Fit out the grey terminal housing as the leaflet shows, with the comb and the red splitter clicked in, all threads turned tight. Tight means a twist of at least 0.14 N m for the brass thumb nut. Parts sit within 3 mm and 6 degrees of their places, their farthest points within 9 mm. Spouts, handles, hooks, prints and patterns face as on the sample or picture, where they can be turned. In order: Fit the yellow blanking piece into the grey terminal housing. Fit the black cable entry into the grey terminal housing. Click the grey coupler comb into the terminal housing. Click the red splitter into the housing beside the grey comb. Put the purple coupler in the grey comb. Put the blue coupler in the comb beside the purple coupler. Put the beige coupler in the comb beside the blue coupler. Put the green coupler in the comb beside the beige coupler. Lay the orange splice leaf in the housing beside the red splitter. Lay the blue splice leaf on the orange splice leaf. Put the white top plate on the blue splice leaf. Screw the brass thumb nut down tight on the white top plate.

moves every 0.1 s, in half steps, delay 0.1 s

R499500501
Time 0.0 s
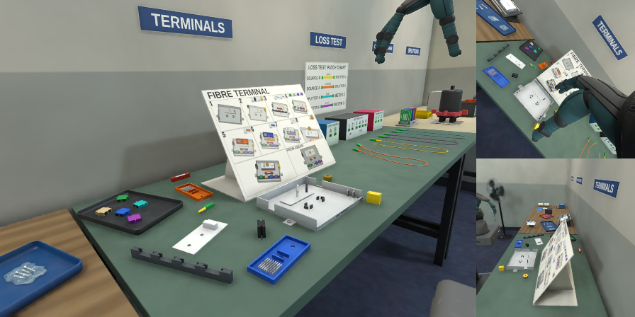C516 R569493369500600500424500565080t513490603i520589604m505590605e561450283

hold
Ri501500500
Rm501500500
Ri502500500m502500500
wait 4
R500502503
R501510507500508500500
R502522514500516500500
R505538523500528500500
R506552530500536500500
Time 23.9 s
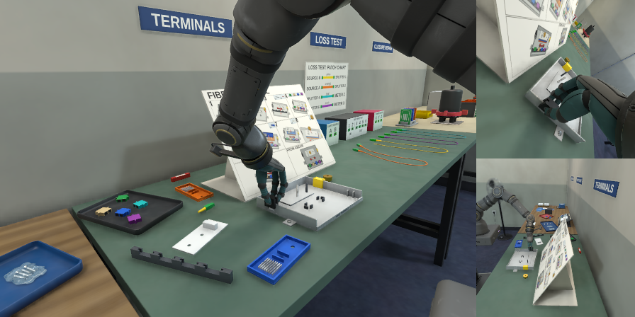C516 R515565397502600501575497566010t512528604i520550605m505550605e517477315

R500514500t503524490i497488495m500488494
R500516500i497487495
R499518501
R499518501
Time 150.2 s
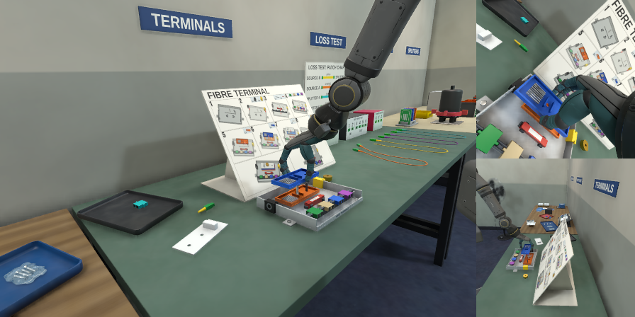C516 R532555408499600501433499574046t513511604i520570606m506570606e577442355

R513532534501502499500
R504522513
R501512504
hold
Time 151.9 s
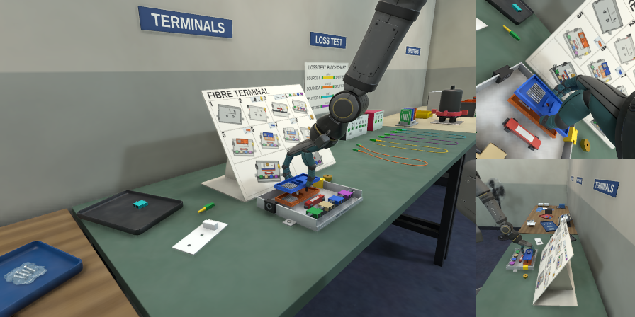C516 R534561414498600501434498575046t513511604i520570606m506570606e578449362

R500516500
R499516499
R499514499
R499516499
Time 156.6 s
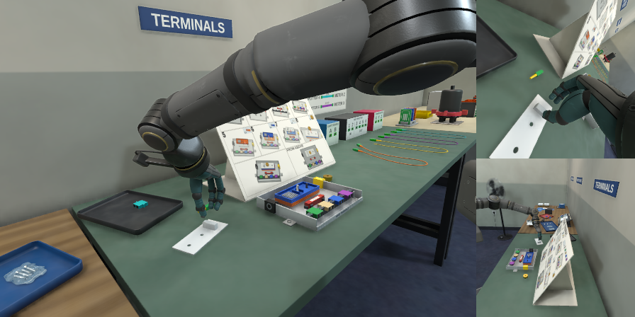C516 R480563382500600500549500587024t513521605i520558606m506558605e532493315

hold
R500514500
R500526500
R500534500
R501532501t500503500i500496500m500497500
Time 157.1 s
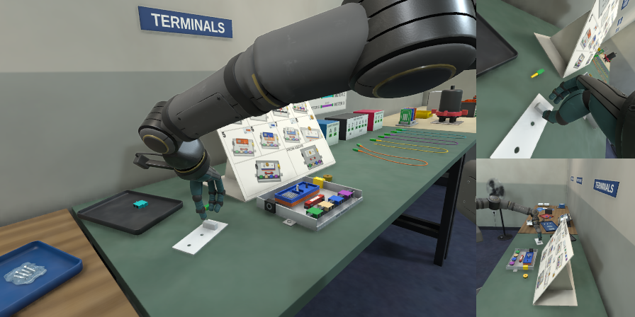C516 R480564382500600500549500587024t513521605i520558606m506558605e532494316

R501528501t500506500i500494500m500495500
R501524501i500493500m500495500
Rt500505500i500493500m500495500
Rt500505500i500493500m500495500
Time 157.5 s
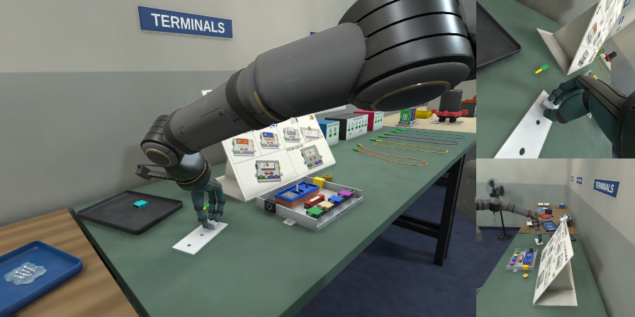C516 R481569382500600500549500587015t513526605i520553606m506554605e532497317

Rt500505500i500493500m500495500
R500502500t500500499i500498499m500494500
Rm500494500
Rt500507498i499494498m500498499
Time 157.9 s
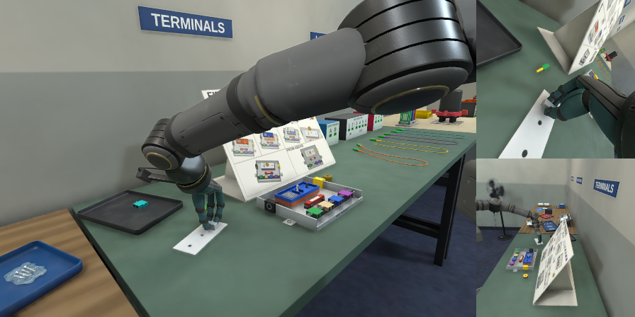C516 R481570382500600500549500587008t513527605i521548607m506549606e532497318

Rt501515496i499492498m499497498
Rt502521493i498490497m499495496
R501496501i498490496m499494496
R501476501
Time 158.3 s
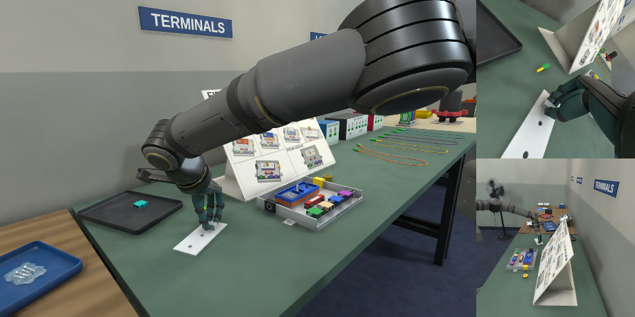C516 R480570382500600500549500587006t512528605i521547606m505548606e532497318

R501452501501498501500t502518494m500493496
R503428503501492501500t503518494
R508418506500484500500
R518430511500470500500
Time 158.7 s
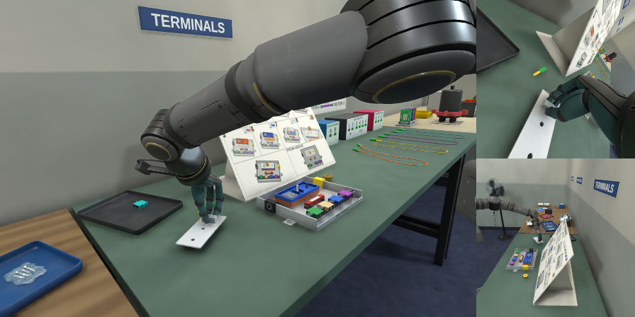C516 R481565382499600500548500588006t512529605i521546606m506549605e532493315

R525450515500460500500
R529470517501452499500e510444449
R532482517501448499500e511446459
R532490517501448499500e512446472
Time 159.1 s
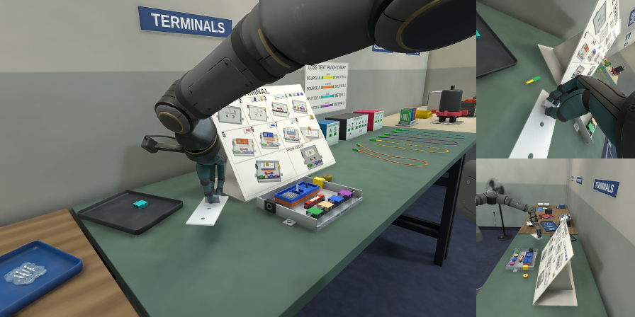C516 R483556384499600500531500595006t512529605i522546606m506549605e533483307

R533492518500448500500e513440488
R532494519500448500500t505518493e515434502
R532496519500448500500e516430518
R532496519500446500500e520424536
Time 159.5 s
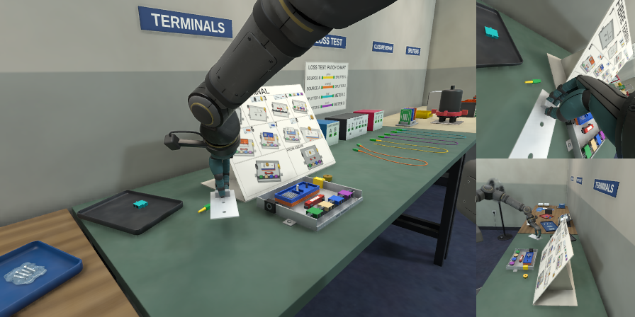C516 R488554386499600500504500600006t512529605i522546606m506549605e535474304

R532498519500446500500
R533498518500446500500
R531498518500448500500i496489496
R531498518500448500500
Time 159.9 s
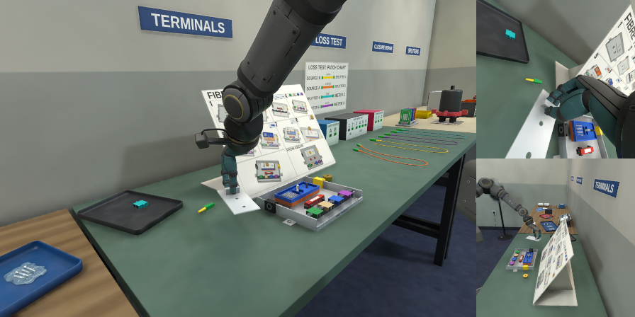C516 R493554389499600500475500597006t513529604i522546606m506549605e538462311

R529498517500446500500
R529496517499446501500
R528494518499446501500
R528494518499446501500
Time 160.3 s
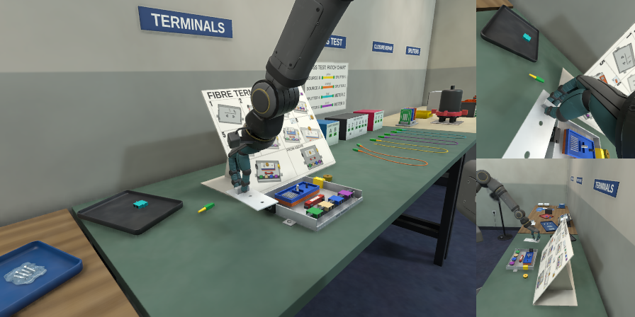C516 R499555392500600499449501586006t513529604i520547606m506549605e546451328

R529494519499446501500
R529494519499446501500
R529494519499446501500
R529496519499446501500
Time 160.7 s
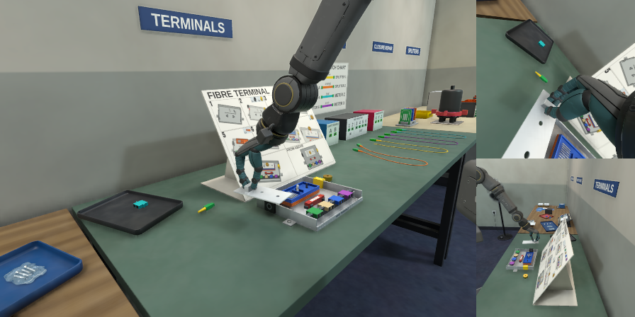C516 R503554394501600499427501568006t513529604i520547606m506549605e561446347

R529496519499448501500
R529496519500448503500
R529498519499448501500
R530498521499448501500
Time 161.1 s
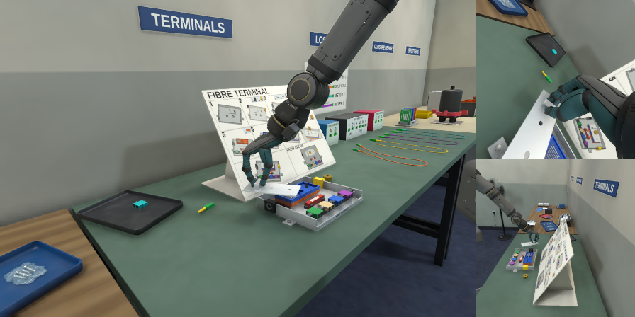C516 R508554397501600499410502544006t513529604i520547606m506549605e577449362

R529496522499448501500
R530496521500448503500
R530496521500448503500
R532498519499446501500
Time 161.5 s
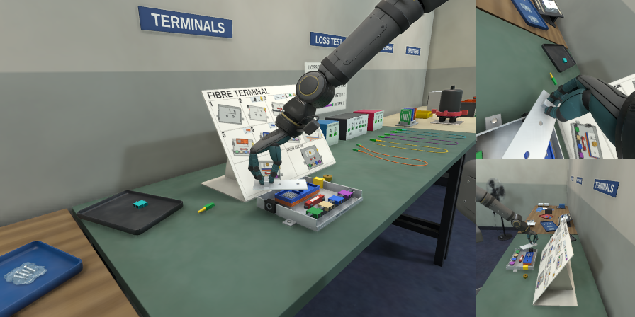C516 R512554400501600499402501518006t513529604i520547606m506549605e593458372

R530500521500446500500
R531502518500446500500
R531502518500448500500
R529504517500448500500
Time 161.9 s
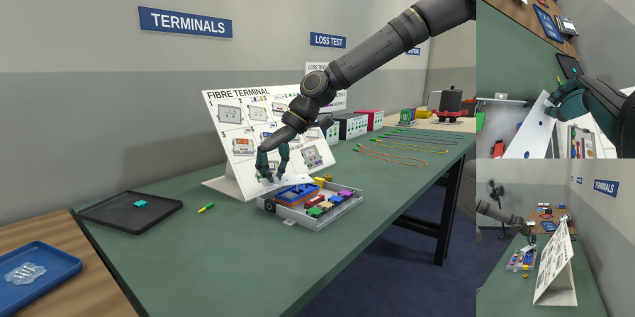C516 R517554403501600499401501489006t513529604i520547606m506549605e602469377

R531506518500448500500
R529508517499448499500
R529510517499448499500
R525512515499452499500
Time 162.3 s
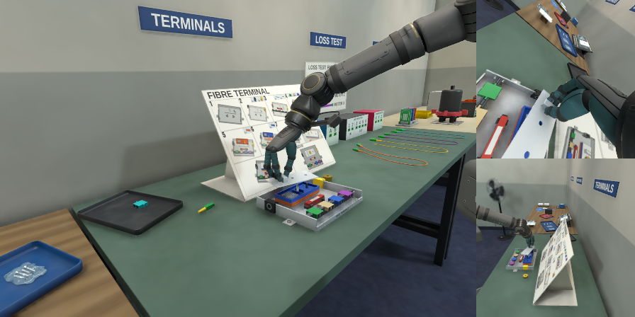C516 R522555406501600499408501462006t513529604i520547606m506549605e604477379

R522516512500458500500
R517520509500468500500
R511522506500480500500
hold
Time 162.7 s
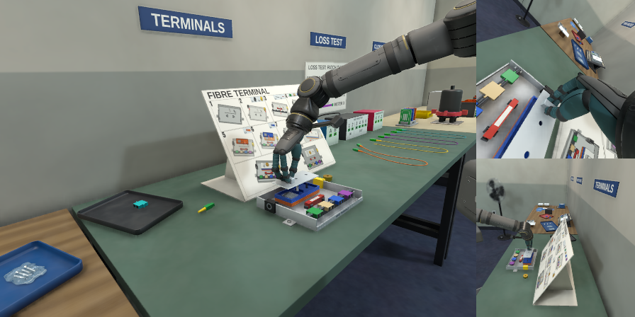C516 R526557408502600499419501441006t513529604i520547606m506549605e601483380

hold
R500504500501498499500
hold
hold
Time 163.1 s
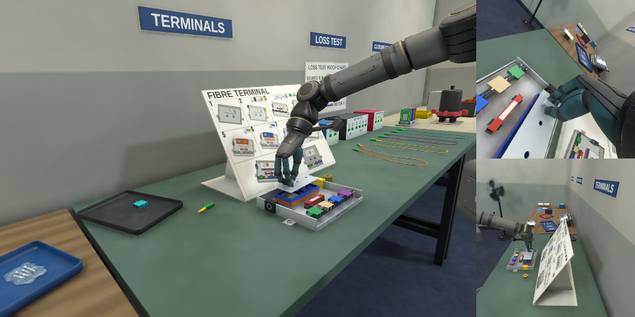C516 R527559408502600499422501437006t513529604i520547606m506549605e600484380

hold
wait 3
R500498500496502498500
R499500501492504494500
R500502503489506491500
